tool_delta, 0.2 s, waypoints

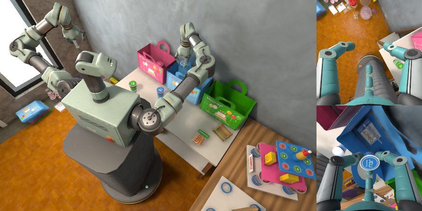R 163 778 878, 0 100 0, 94 0 -35, 30, tips 0 -22 146, 20 12 146, -20 12 146. L -509 660 936, -6 95 30, 65 -19 74, 71, tips 0 44 146, 38 -22 147, -38 -22 146. Base. Camera 1033, 0 82 57, 100 0 0

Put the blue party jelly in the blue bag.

R499502509500500500485t500502499i495497498m505498498 L500500500500500500501t500500500i500500500m500500500 B500500500
